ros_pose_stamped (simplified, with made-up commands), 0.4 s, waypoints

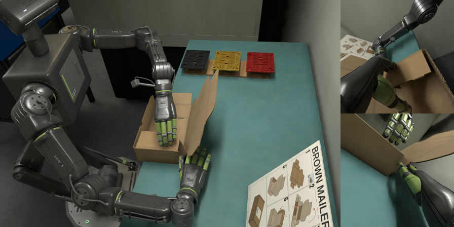R 535 -281 832, 10 53 -84, 18 82 54, 29, tips 54 104 74, 27 143 97, 5 153 102, -18 145 97, -40 123 85. L 436 -161 932, 1 -17 -99, -4 98 -17, 96, tips 15 12 123, 21 -106 124, 3 -107 126, -13 -107 122, -28 -103 103. Base. Camera 579 -837 1690, -11 71 -69, 99 5 -11
right_pose: {position: {x: 0.5350, y: -0.2806, z: 0.8325}, orientation: {x: 0.099, y: 0.954, z: 0.282, w: 0.024}}
right_gripper: {position: 0.0288}
right_thumb: {thumb_x: 0.0544, thumb_y: 0.1042, thumb_z: 0.0740}
right_index: {index_x: 0.0271, index_y: 0.1432, index_z: 0.0971}
right_middle: {middle_x: 0.0048, middle_y: 0.1528, middle_z: 0.1020}
right_ring: {ring_x: -0.0178, ring_y: 0.1446, ring_z: 0.0975}
right_little: {little_x: -0.0399, little_y: 0.1229, little_z: 0.0849}
left_pose: {position: {x: 0.4365, y: -0.1610, z: 0.9322}, orientation: {x: -0.021, y: 0.996, z: -0.085, w: 0.002}}
left_gripper: {position: 0.0960}
left_thumb: {thumb_x: 0.0151, thumb_y: 0.0118, thumb_z: 0.1228}
left_index: {index_x: 0.0210, index_y: -0.1059, index_z: 0.1242}
left_middle: {middle_x: 0.0035, middle_y: -0.1069, middle_z: 0.1257}
left_ring: {ring_x: -0.0125, ring_y: -0.1072, ring_z: 0.1219}
left_little: {little_x: -0.0277, little_y: -0.1034, little_z: 0.1028}
base: {forward: 0.0000, left: 0.0000, turn_left: 0.000}

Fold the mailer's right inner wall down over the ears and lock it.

right_pose: {position: {x: 0.5341, y: -0.2796, z: 0.8318}, orientation: {x: 0.099, y: 0.954, z: 0.281, w: 0.028}}
right_gripper: {position: 0.0323}
right_thumb: {thumb_x: 0.0662, thumb_y: 0.0999, thumb_z: 0.0725}
right_index: {index_x: 0.0270, index_y: 0.1426, index_z: 0.0972}
right_middle: {middle_x: 0.0048, middle_y: 0.1529, middle_z: 0.1019}
right_ring: {ring_x: -0.0187, ring_y: 0.1464, ring_z: 0.0962}
right_little: {little_x: -0.0403, little_y: 0.1229, little_z: 0.0846}
left_pose: {position: {x: 0.4373, y: -0.1583, z: 0.9263}, orientation: {x: -0.026, y: 0.997, z: -0.072, w: 0.001}}
left_thumb: {thumb_x: 0.0151, thumb_y: 0.0119, thumb_z: 0.1228}
left_index: {index_x: 0.0209, index_y: -0.1060, index_z: 0.1237}
left_middle: {middle_x: 0.0011, middle_y: -0.1024, middle_z: 0.1270}
left_ring: {ring_x: -0.0124, ring_y: -0.1072, ring_z: 0.1219}
left_little: {little_x: -0.0279, little_y: -0.1049, little_z: 0.1023}
base: {forward: -0.0001, left: -0.0003, turn_left: 0.000}
